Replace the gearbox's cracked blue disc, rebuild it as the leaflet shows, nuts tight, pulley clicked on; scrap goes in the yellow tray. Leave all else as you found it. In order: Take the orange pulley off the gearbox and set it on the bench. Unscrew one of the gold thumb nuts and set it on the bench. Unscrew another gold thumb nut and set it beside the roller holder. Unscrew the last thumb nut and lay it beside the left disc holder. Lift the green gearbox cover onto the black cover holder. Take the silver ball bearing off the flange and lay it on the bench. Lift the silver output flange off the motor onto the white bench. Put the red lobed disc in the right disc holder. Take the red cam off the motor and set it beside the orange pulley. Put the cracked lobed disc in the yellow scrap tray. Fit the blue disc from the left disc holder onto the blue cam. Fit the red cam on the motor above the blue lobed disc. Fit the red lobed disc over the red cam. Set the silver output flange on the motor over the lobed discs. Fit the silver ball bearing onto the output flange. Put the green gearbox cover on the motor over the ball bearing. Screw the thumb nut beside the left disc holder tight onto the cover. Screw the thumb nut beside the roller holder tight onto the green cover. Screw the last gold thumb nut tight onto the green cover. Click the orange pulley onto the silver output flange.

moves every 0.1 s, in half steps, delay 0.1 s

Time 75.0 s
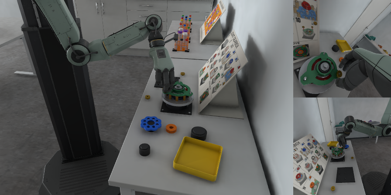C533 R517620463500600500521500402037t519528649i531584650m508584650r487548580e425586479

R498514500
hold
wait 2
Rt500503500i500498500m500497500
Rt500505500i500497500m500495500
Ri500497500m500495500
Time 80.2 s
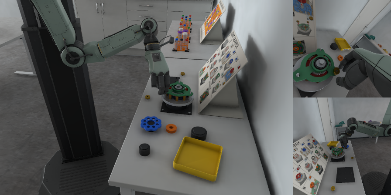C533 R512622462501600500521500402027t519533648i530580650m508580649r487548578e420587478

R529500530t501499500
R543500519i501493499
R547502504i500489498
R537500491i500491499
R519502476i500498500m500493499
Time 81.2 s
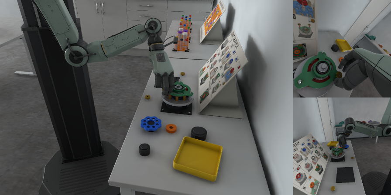C533 R515622459500600500521500402032t521528649i531579649m508579650r487548579e423586478

R486500531t499504499
R510500534t500501500
R529502530t501499500
R543502519i499493499
R547502504i499489498
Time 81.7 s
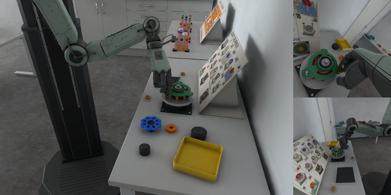C533 R516622465500600499520499402032t519533648i532587651m508582650r487548579e423587479

R537500491i499491499
R520500476i500498500m500493499
R494498467i500501500m500495499
R469500469i500503500m500499500
R457500483
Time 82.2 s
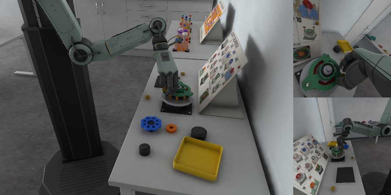C533 R520622460500600500521500402028t522531649i531578649m508579650r487548579e428585479

R453502498m500501500
R467502516t495508499
R486500531
R510500534t500501500
R529500530
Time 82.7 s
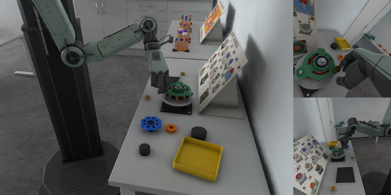C533 R512622463500600500520500402029t519534648i531584650m508579650r487548579e420587478

R543500519i500493499
R547502504i500488499
R540500489i499490499
R520500476i500498500m501493498
R491500469i500502500m500495499
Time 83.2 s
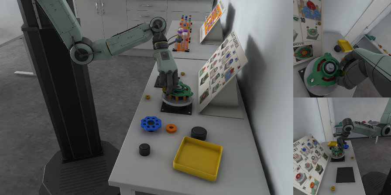C533 R522622464500600500521500402027t519533648i530577650m508581650r487548579e428585480

R469498469m500499500
R457498483
R453502498t495504499m500501500
R467502516t495507499m500501500
R486500530
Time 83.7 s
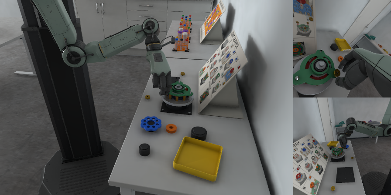C533 R513622460500600500521500402029t519532649i531579650m508579649r487548579e421587478

R510500534t500501500
R529500530t501500500
R543500519
R547502504i500489498
R539500491i499491498
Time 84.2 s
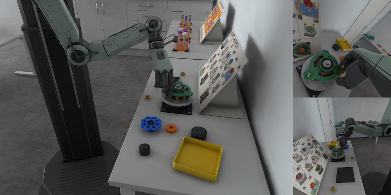C533 R518622465500600499520499402032t519533649i531582650m508585651r487548579e425586480

R520500476i500498500m500493499
R492500467i500501501m500495499
R469498469i500502501m500499500
R457498483m500501500
R455502499t495504499
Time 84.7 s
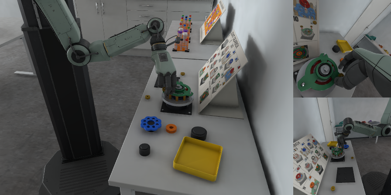C533 R518622460500600500521500402033t524527650i531579650m508578650r487548579e426586478

R479502509t494508499
R507500514t498504499
R519498513t500501500
R518498511t501499500
R509500506
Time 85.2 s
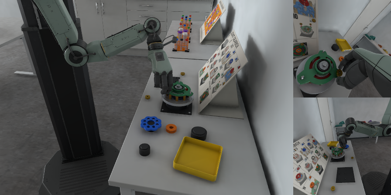C533 R516622462500600500521500402027t519534648i531579650m508580650r487548579e423587479

R503500503
hold
hold
hold
hold
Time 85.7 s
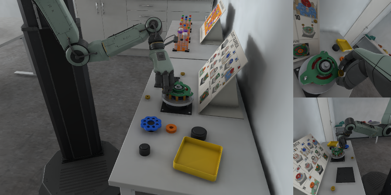C533 R517622463500600500521500402028t519533649i531579650m508580650r487548579e424586479

hold
hold
hold
R519500497
R533500492
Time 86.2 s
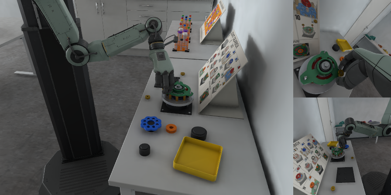C533 R518622462500600500521500402028t519533649i531579650m508580650r487548579e424586479

R511502482
R477500478
R456500487
R451502500
R465500516t495508499
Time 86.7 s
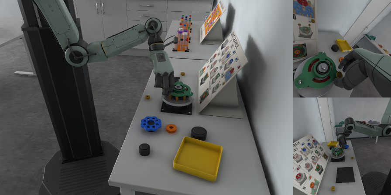C533 R515622460500600500521500402033t521528649i531579650m508580650r487548579e423586478

R488500530t498504499
R512502534t500501500
R531502531t501499500
R543502517
R545500503i499489498
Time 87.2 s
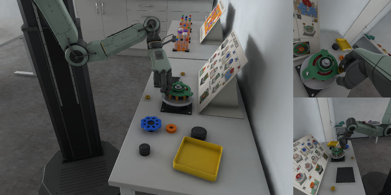C533 R516622465500600499520499402032t519533649i531587651m508582650r487548579e423586480

R536500488i499492498m501495499
R517502475i500499499m501493498
R490500466i500502500m500496499
R466498471m500499500
R456498487m500501501
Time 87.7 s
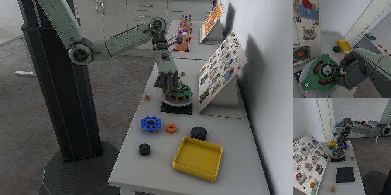C533 R520622460500600500521500402029t522531649i530579649m508579649r487548579e428585479

R454502501t495505499
R469502517t495508499m500501500
R488500530t498503500
R512500534t500501500
R529500530t501499500
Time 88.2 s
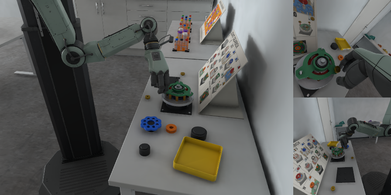C533 R513622463500600500520499402029t518534649i530583650m508580650r487548579e420587478

R543502517i500493499
R547502502i500489499
R538500489i500491499m501495499
R517500475i500498500m500493499
R488500466i500501500m500496499
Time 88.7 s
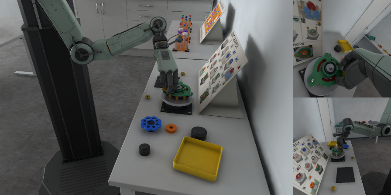C533 R522622464500600500521500402027t519533649i531577650m508580650r487548579e429585480

R466498471i500503500m500499500
R456500487m500501500
R454502501t495505499
R469502517t495507498
R488500530t499503499
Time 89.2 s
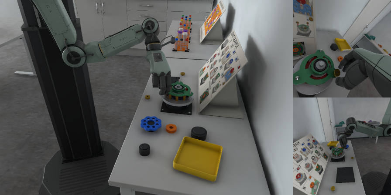C533 R513622460500600500521500402029t519532649i531580650m508579650r487548579e421587478

R512500534t500501500
R532500529t501499501
R545500518i500493499
R545502503i499489498
R536500488i499492499m501495499
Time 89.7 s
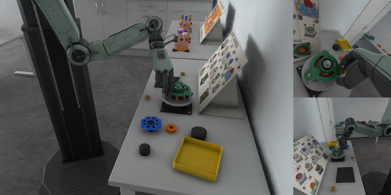C533 R518622465500600499520499402032t519533649i531581650m508586651r487548579e425586480

R517500475i500499500m500493498
R490500466m500496499
R469500469i500502501m500499500
R456500485m500501500
R454502503i500501500
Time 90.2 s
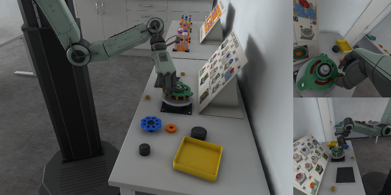C533 R518622459500600500521500402034t524526650i531579650m508579650r487548579e426586478

R468500519t495508498m500501500
R488500530t498503499
R512500532t500501500
R532500529
R543502517t501499500i500493499
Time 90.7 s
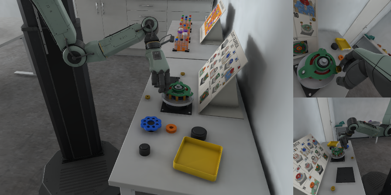C533 R514622464500600499520499402032t519533649i531588651m508580649r487548579e421587479

R545502503i499489498
R536500488i499492499m501495499
R517500475i500499500m500492499
R490500466i500502500
R469498469m500499500
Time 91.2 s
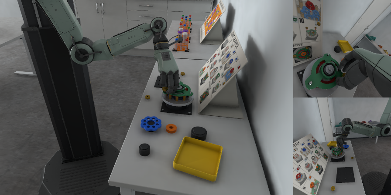C533 R522622462500600500521500402027t520532648i531578650m508579650r487548579e429585479

R456498485m500501500
R454500503t495505499
R468502519t495508499m500501500
R488502530
R512500532t500501500
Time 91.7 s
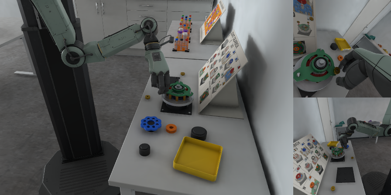C533 R512622462501600500521500402028t519533648i531580649m508579650r487548579e420587478

R532500529t501499500i500498500
R543500517
R545500503i500489499
R536500488i499492499
R515500475i500499500m500493498
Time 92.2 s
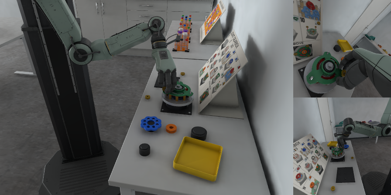C533 R521622465500600500520500402030t519533648i531579650m508584651r487548579e427585480

R488500466i500502500m500496499
R469498469m500499500
R458500485m500501500
R456502501t497506499
R470502519t498508499
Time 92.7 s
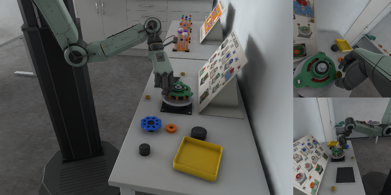C533 R515622459500600500521500402032t520529649i531579650m508579650r487548579e423586478

R488500532t500503500
R512500534t501500500
R532500529t501499500
R543502517t500499500i499492499
R543502501i499489498
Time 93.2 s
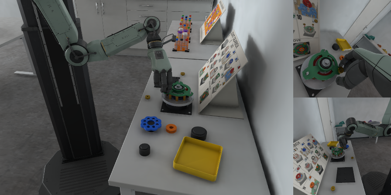C533 R516622465500600499520499402033t520533649i532586651m508583650r487548579e423586480

R533500486i499493499m501494499
R515502475i500499500m500492499
R489500468i500502500
R468498471m500499500
R456500485i500502500m500501500
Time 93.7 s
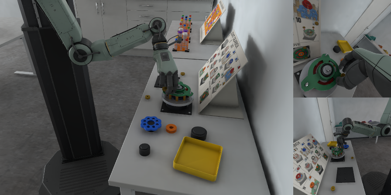C533 R520622460500600500521500402029t521530649i531578650m508578650r487548579e427585479

R459500500t498506499m500502500
R490498514t499507499
R521498522
R523498516t500501500
R509500506t500499500
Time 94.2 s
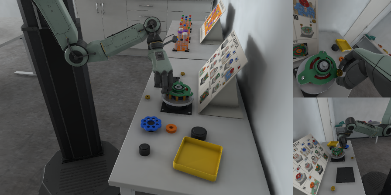C533 R517621462500600500521500402027t519534648i531580650m508580650r487548579e423586479

hold
R498498500
hold
hold
hold
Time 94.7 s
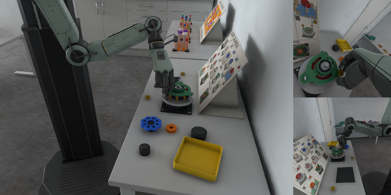C533 R517621463500600500521500402028t519533649i531580650m508580650r487548579e424586479

R502500500
R500500500
hold
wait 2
Rt501503500i500498500m500497500
R500500500500498500500t501505500i500496500m500495500
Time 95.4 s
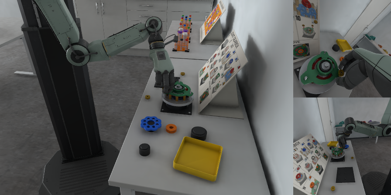C533 R517621463500600500521500402028t519533649i531580650m508580650r487548579e424586479

Rm500495500
R500500500500498500500t500504500i500496500m500495500
Rt500499500i500496500m500500499
R500500500500498500500t500501500i500501500m500499499
R500498500t500508498i499498499m500496498r500501499
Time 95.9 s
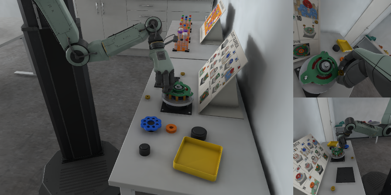C533 R517621463500600500522500403021t520536649i531575650m508576650r487548579e424586479

Rt501515496i499495498m500492498r500500496
R500498500t501510497i499496499m500494498
R500496500t501510497i499495499m500494498r500500496
Rt501511497m499493498r500500497
Rt500511497i499494498m499493497r500500497
